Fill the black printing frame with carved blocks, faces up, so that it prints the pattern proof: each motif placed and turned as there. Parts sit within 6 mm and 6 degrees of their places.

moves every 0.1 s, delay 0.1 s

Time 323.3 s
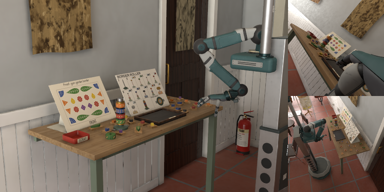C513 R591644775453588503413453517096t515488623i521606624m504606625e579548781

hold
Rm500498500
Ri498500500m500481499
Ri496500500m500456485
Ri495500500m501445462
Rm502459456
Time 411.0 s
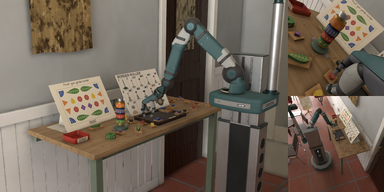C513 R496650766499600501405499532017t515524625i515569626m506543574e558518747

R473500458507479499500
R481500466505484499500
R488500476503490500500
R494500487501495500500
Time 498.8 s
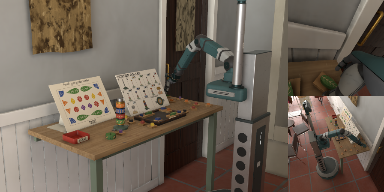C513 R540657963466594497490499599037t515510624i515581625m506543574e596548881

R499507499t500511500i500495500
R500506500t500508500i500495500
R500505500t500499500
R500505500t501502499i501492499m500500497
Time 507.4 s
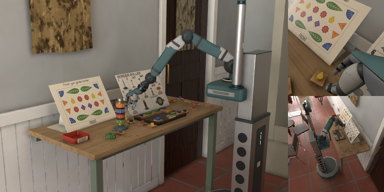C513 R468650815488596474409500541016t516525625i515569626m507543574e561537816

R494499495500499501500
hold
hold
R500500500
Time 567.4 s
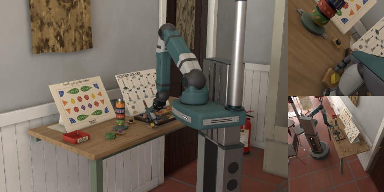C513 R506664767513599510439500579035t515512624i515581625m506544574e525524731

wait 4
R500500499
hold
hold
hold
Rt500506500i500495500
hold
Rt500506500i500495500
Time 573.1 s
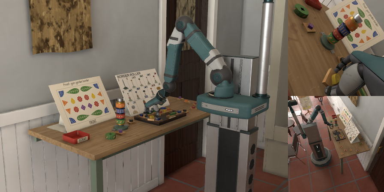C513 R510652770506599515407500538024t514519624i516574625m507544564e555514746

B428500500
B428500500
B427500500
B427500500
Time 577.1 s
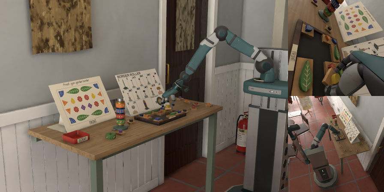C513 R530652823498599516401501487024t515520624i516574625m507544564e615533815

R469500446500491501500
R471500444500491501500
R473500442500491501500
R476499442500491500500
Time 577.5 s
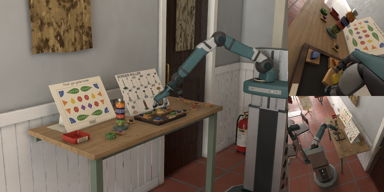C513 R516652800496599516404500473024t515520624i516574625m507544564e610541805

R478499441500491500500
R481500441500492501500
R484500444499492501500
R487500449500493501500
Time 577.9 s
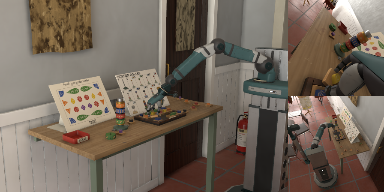C513 R506652775494599515408501460024t515520624i516574625m507544564e607552794

R491500460500495501500
R495500473500496501500
R498499485
hold
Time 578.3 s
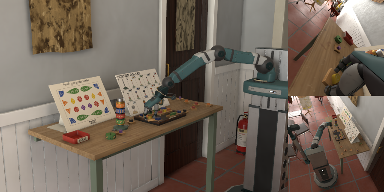C513 R502652760492599515411500454024t515520624i516574625m507544564e606558789

hold
hold
R500508500
R500516500
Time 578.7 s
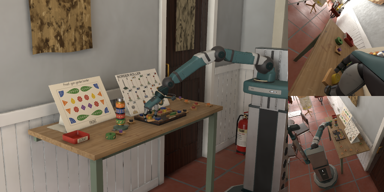C513 R502652759492599515412500453024t515520624i516574625m507544564e606559789

R500520500
R500520500
R500517500
R500513500
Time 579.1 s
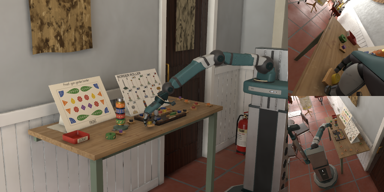C513 R502661759492599515412500453024t515520624i516574625m507544564e605566789

R501509500
R500506500
R501504500502496502500
R501502499505492504500
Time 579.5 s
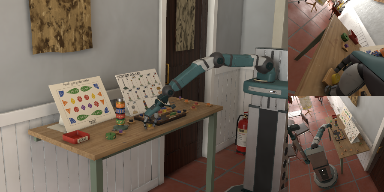C513 R502664759491598515412500453024t515520624i516574625m507544564e604568788

R502500498509486506500
R503501499513482509500
R503501499514479513500
R504502498515478516500
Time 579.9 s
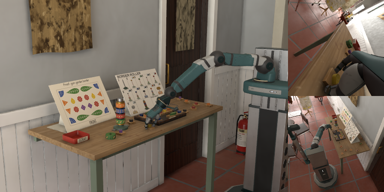C513 R503664759472592528428499431024t516520624i516574625m507544564e605565787

R504503499515480517500
R504502500513484517500
R503502500510489514500
R502502500506493510500
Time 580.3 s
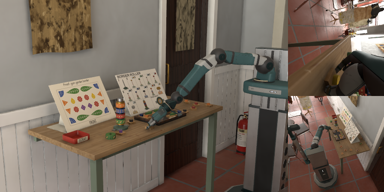C513 R503664759443575534448499415024t516520624i516574625m507544564e606562786

R501501500503496505500
hold
R500500500500500500500
hold
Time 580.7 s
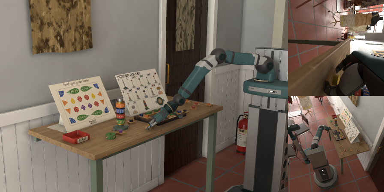C513 R503664759439571535450500413024t516520624i516574625m507544564e606562786

Rt501505500i500496500
Rt500501500i500499500
Rt500499500i500501500
Rt500496500i500503500
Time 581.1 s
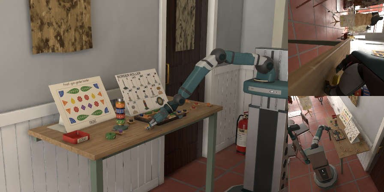C513 R503665759439571535450500413025t516519624i515575625m507544564e606562786

Rt500495500i500505500
Rt500493500i500506500m500499504
Rt500495500i500504500m500500506
Rm500500506
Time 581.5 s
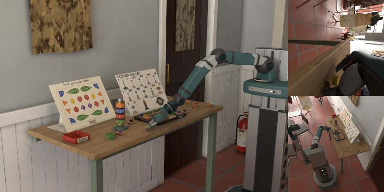C513 R503665759439571535450500413034t515513624i515580625m507543568e606562786

R500498500m500500506
R500490500
R500481500499501500500
R500475501492506498500
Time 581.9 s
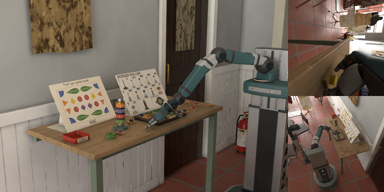C513 R503662759439571534450499413035t515512624i515581625m507543573e607560786

R499475503484512495500
R498482504479517492500
R499490504476519491500
R499494504475520492500
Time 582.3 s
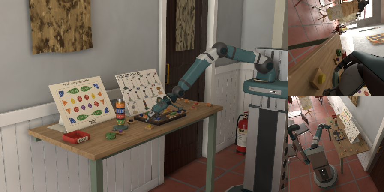C513 R503653760454586523430481431035t515512624i515581625m507543574e608552788

R499497505474521492500
R499498505474521492500
R499499505474521493500
R500499505474521493500
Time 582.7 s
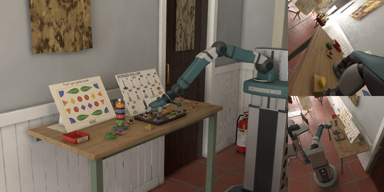C513 R504652761467594503412470462035t515512624i515581625m507543574e608551790

R500500506474520493500
R500500506475520493500
R501501505474520493500
R501501505474521493500
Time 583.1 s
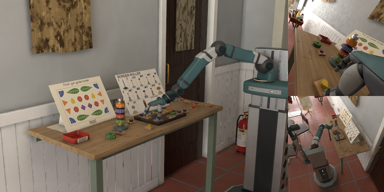C513 R504652762473592471404474508035t515512624i515581625m507543574e608551793

R501502506474520494500
R502502506475519494500
R502502504477518494500
R501501503483513496500
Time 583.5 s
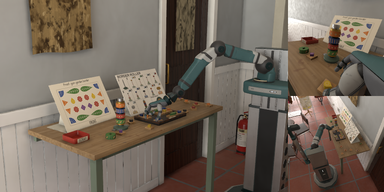C513 R505652763469579447410493542035t515512624i515581625m507543574e607551794

R501501503488509497500
R501500502494505499500
R500500500
R500500500500500500500
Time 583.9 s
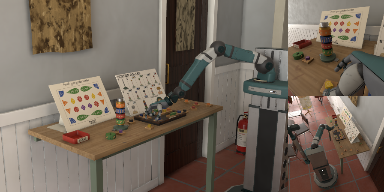C513 R505653763466573441414500550035t515512624i515581625m507543574e607551794

hold
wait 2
R497505496499500501500
R495511493497501501500
R495515493497501501500
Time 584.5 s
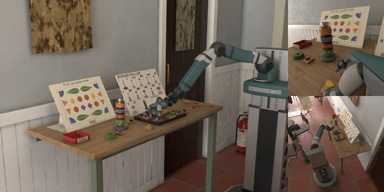C513 R504655762465572440414500551035t515512624i515581625m507543574e606554793

R497516495
R499515498499500501500
R500513500
R500511500
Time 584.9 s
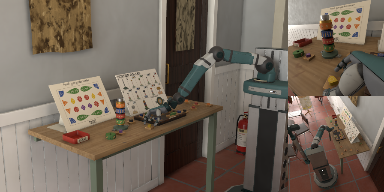C513 R503661760464570439414500551035t515512624i515581625m507543574e605561793

R500509500
R500506500
R500506501
hold
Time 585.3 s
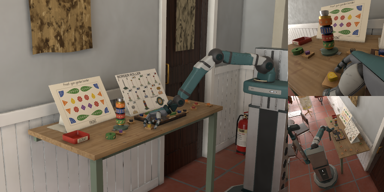C513 R503665760464570439414500551035t515512624i515581625m507543574e604564792

hold
Rt499501500
hold
Rt499505500i500495500
hold
Rt500505500i500495500
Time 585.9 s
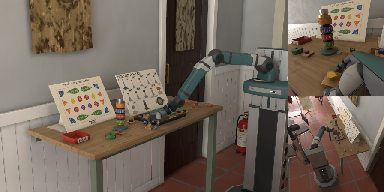C513 R503665760464570439414500551032t516514624i515578625m507543574e604564792

Rt500504500i500495500
Rt500504500i500495500
Rt500504500i500496500
Rt499502500i500499500
Rt500506499i501495499m500500498
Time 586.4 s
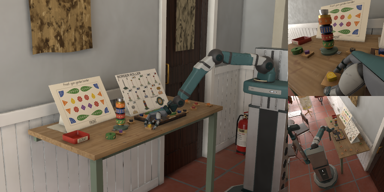C513 R503665760464570439414500551026t516518625i515573625m507543574e604564792

R500500500501499499500i501494499m500500497
R499499499505497497500t500507499i501493499m500500497
R498498499510493495500i500493499m500500497
R498498498517488493500t499506499i500494499m500500497
R497498498521484491500t500504500i500496500m500500497
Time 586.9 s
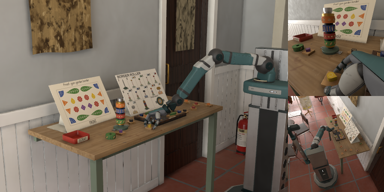C513 R502665760472579445411499545024t516518624i515573625m507543570e604563792

R497498497523480492500m500501498
R498499497523477494500
R498499497522476496500t498504499
R499499496522474498500
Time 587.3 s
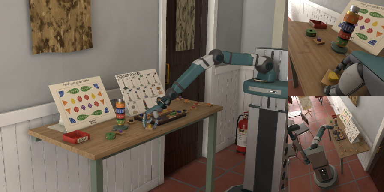C513 R502664760493594467402499519025t517519625i515573626m507544567e604564792

R499500496521473501500
R500500496520473503500
R501500496519473505500
R502500496519473507500
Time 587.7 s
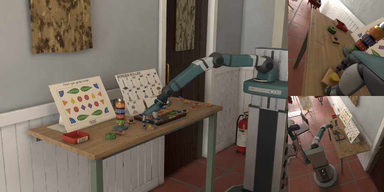C513 R502664760500600497402500479025t515518624i515573626m507544567e604569790

R502501496518473509500
R503501497518474511500
R504501497517475513500
R504502498517476516500
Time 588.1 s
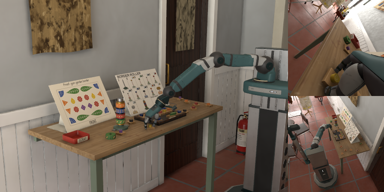C513 R502664759483596522419499441025t515518624i515573626m507544567e605567788

R504503499516478518500t501504500m500500501
R504503499514482518500
R504502500511486515500
R503502500508491512500
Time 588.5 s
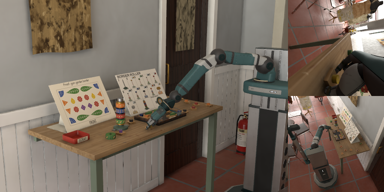C513 R503665759451580533443499418025t515518624i515573626m507544568e606562786

R501501500504495507500
hold
hold
R500500500500500500500t501503499i500497499
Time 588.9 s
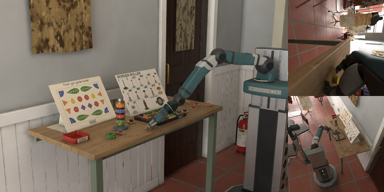C513 R503665759439571535450500413025t515518625i515573626m507544568e606562786

Rt500501500i500499500
Rt500499500i500501500
Rt500497500i500503500
Rt500495500i500505500
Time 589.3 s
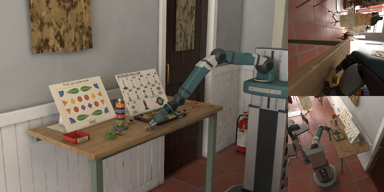C513 R503665759439571535450500413028t515517624i515575626m507544568e606562786

Rt500493500i500508500m500500503
Rt500497500i500506500m500499504
Ri500503500m500499504
R500499500m500500503
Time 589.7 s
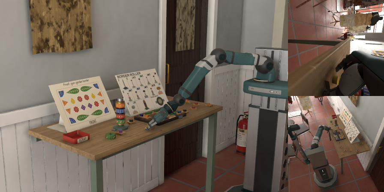C513 R503665759439571535450500413036t515512624i515582626m507543572e606562786

R500492500
R500484500
R498474501498503497500m500500501
R497470503495506493500
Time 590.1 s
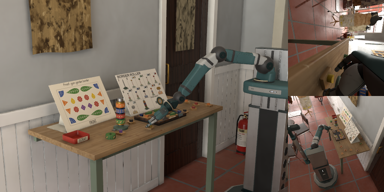C513 R503658759440573534449499414036t515512624i515582626m507544574e607557786

R495477504493509489500
R493489505491511487500
R493496504492511489500
R496499503495508492500
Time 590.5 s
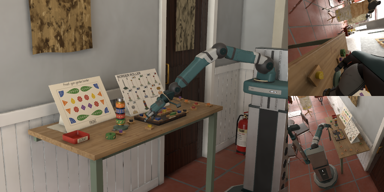C513 R501652761459585533437499423035t515512624i515582626m507544574e608555788

R499500501498504496500
hold
R500500500500500500500
hold
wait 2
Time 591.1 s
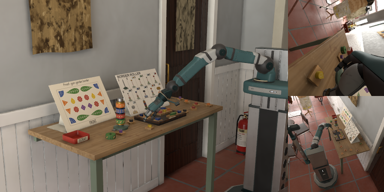C513 R501652761463587532434500425035t515512624i515582626m507544574e607555788

R503505497t500512500i500488500
R507510494500499500500
R507513495t500502500i500498500
R505513497t500506499i501494499m500500498
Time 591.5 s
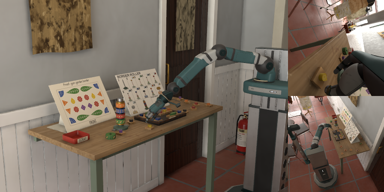C513 R503656759463587532435499424022t515521625i515572626m507544574e607556787

R502512498t500499500i500496500m499500500
R501510499t500505499i500491498m500500499
R500508500500500500500t500502500i499500500m500500501
R500506500i500501500
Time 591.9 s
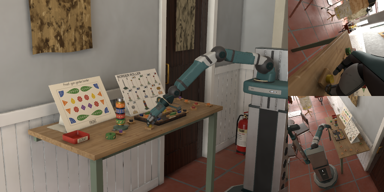C513 R504660759463587531435499424016t515524624i515567625m506544573e607559787

hold
Ri500501500
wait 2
Rt500504500i500496500
hold
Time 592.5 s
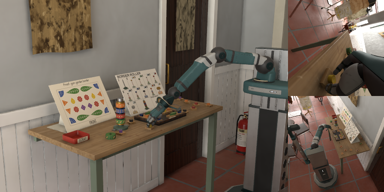C513 R504661759463587531435499424017t515524624i515569625m506544574e606560787

Rt500504500i500495500
Rt500504500i500495500
Ri500495500
Rt499503500i500495500
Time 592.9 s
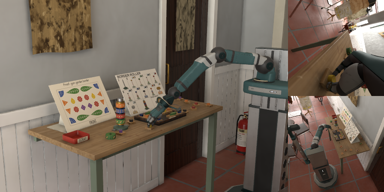C513 R504661759463587531435499424009t516530624i515564625m506544574e606560787

Rt499500500i500499500
Rt500503499i501496499m500500498
R500495500m500500497
R500486500t501505499i501495499m500500497
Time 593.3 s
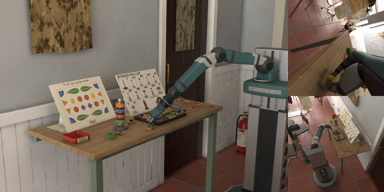C513 R504661759463587531435499424008t515530624i516562626m506544573e606560787

R500478508500501500500m500500497
R499473521501502500500i500496499m500500497
R498477536502504500500
R499487550502505500500
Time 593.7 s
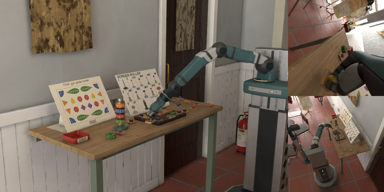C513 R503651765463587533433500425007t515530624i516561626m507544569e608553789

R501495558502506500500
R503498560502507500500
R505500558502507500500
R505500554502506500500
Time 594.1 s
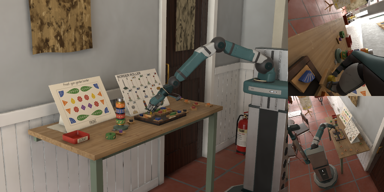C513 R505649793467586540426502433007t515530624i515561626m507544569e609545801

R506500545502505499500
R505500533502503500500
R503500521501502500500
hold
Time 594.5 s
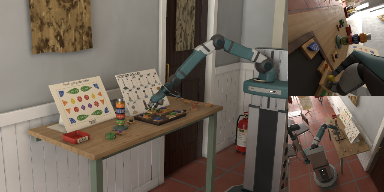C513 R507649807469585543422504438007t515530624i515561626m507544569e609542808

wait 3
R500500501
R500500501
R500500501
R500500501500500500500
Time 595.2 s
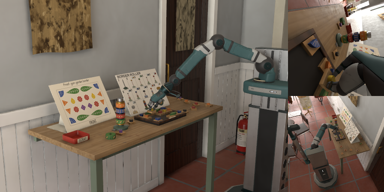C513 R507649808470585544422504438007t515530624i515561626m507544569e609542808

hold
hold
R504505499499500501500
R507511498499501502500
R505513498
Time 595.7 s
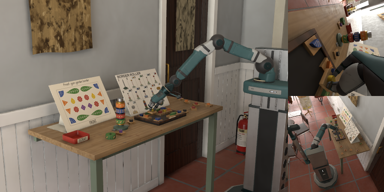C513 R509652808469585543421502438007t515530624i515561626m507544569e609543808

R501513499500500501500
R499510500
R498508500
R497506499
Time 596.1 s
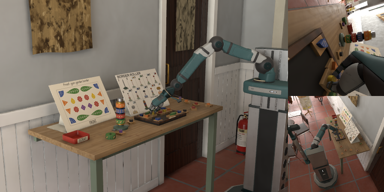C513 R509656808468584543421502438007t515530624i515561626m507544569e607546808

R496504498
R497503499
R498503499
hold
